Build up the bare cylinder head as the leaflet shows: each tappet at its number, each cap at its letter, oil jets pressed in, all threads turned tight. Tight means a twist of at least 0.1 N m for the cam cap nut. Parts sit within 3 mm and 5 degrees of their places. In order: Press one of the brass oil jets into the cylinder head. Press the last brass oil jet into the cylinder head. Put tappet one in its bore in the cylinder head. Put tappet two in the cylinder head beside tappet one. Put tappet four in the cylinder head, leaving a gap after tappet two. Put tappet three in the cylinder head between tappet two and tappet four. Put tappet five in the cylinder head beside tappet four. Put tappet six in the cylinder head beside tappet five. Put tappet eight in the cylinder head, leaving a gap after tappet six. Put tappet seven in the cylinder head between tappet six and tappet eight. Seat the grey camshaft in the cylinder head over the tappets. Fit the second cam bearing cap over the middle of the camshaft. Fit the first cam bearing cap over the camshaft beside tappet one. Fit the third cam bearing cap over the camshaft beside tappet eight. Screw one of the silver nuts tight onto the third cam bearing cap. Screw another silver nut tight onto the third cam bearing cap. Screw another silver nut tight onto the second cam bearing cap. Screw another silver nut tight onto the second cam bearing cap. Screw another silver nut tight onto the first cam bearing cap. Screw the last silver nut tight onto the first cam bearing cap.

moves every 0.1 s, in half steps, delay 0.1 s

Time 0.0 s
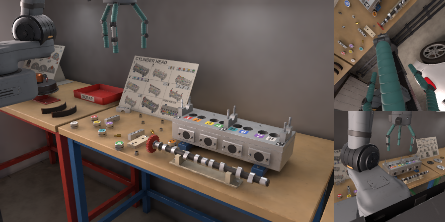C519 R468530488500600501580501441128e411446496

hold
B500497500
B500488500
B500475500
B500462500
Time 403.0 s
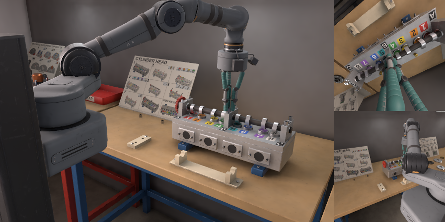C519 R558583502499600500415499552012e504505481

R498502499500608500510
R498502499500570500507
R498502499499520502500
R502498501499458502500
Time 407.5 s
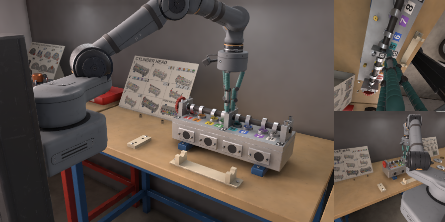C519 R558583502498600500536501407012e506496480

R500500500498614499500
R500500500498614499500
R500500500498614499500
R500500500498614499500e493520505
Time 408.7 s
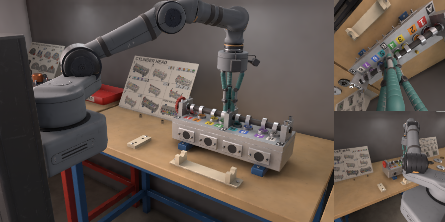C519 R558583502498600500421499561012e504506481

R498500499497570500507
R500500500500520500500
R502500501500458500500
R500500500500408500500
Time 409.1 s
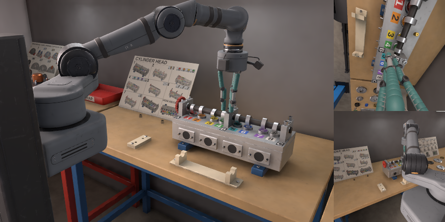C519 R558583502499600500462499593019e504508481

R500500500502386501500
R500500500502384501500
R502500501500384500500
R500500500500384500500
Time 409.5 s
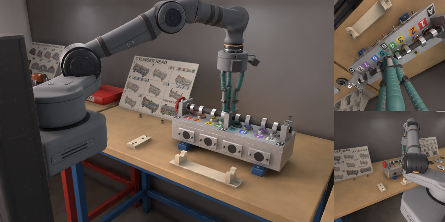C519 R558583502498600500408498540019e504504481

R500500500502384501500e503488497
R500500500502384501500
R500500500502384501500
R500500500502384501500
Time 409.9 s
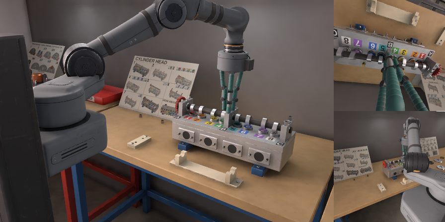C519 R558583502498600500410499456019e505501481

R500500500502386501500
R500498500502386501500
R500498500503384500500e501490496
R500500500503382500500
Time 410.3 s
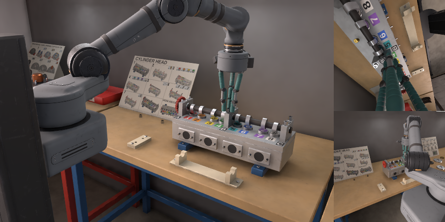C519 R558583502498600500476499403019e506497480

R500500500500384500500
R502500501500386500500
R500500500502384501500
R498500499502384501500
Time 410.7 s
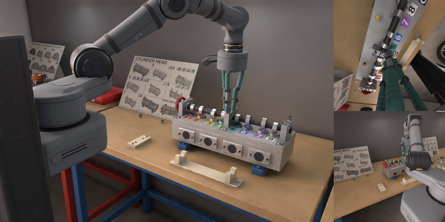C519 R558583502499600500559501420019e506495479

R500500500500384500500
R500500500500384500500
R500500500502386501500e505496497
R500500500502384501500
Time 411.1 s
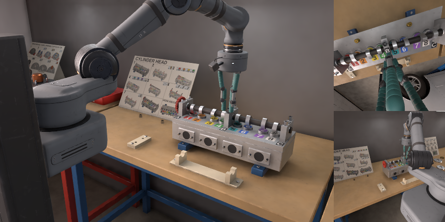C519 R558583502499600500600501494019e508492478

R500500500500384500500
R500500500500392500500
R500500500500432500500
hold
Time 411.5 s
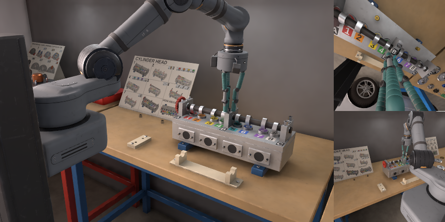C519 R558583502499600500570501571019e509490477

hold
hold
R500500500500502500487
R501500498500512500500
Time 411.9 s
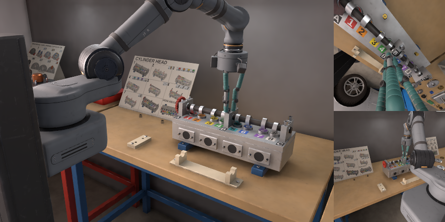C519 R558583502499600500563501578019e509490477

R500500500500552500500
R500500500500592500500
R500500500500610500500
R500500500500614500500
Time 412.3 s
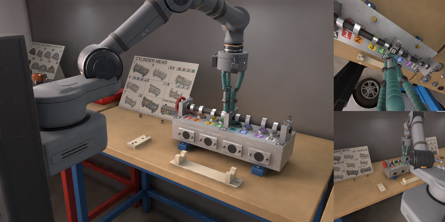C519 R558583502499600500587501550012e509490477

R500500500500616500500
R500500500500616500500e494518508
R500500500499614502500
R500500500498614499500
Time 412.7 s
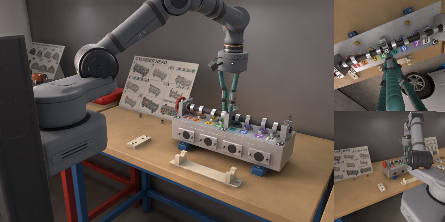C519 R558583502498600501594502466012e507493478

R500500500498614499500
R500500500498614499500
R500500500500616500500
R500500500500616500500
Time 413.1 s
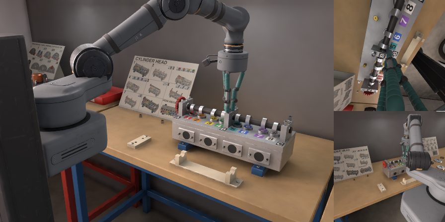C519 R558583502498600500536500407012e506496480

R500500500498614499500
R500500500498614499500e493518505
R500500500498616499500
R500500500498616499500
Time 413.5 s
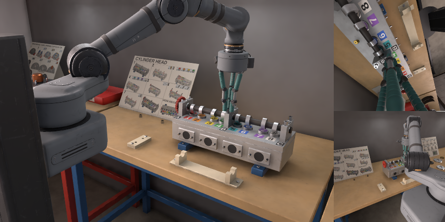C519 R558583502498600500452499412012e506499480

R500500500498614499500
R500500500498616499500
R498500499498614499500
R498500499498608499500e495520503
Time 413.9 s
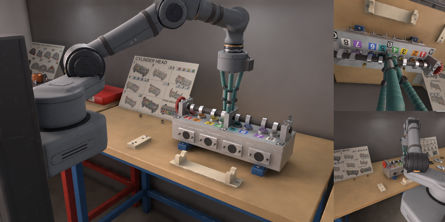C519 R558584502498600500402498481012e505502481

R498500499500582500500
R498500499500556500500
R498500499500542500500
R498500499500538500500
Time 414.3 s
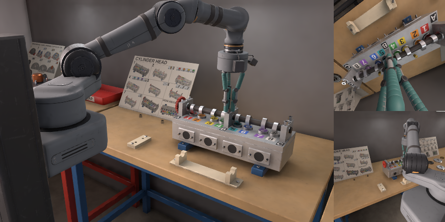C519 R558584502499600501409498542012e504505481

R498500499499536502500
R498500499499542502500
R498500499498570499500
R498500499498592499510
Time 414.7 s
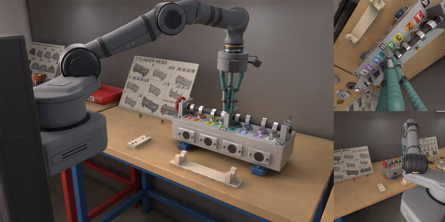C519 R558584502498600501426498567012e504506481

R498500499500566500507
R498500499499518502500
R500500500500458500500
R502500501500408500500
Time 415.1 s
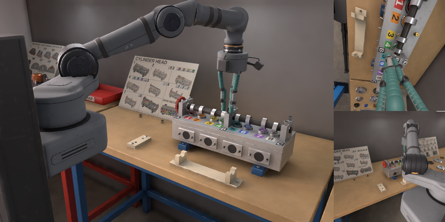C519 R558584502499600500462499592022e504508481

R500500503500388500500e502488501
R500500500502384501500
R500500500502384501500
R501500498500384500500
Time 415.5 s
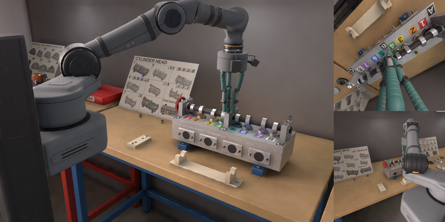C519 R558584502498600500409498541019e504505481

R500498500500384500500
R499500502502384501500
R500500500502384501500e503488497
R501500498502384501500
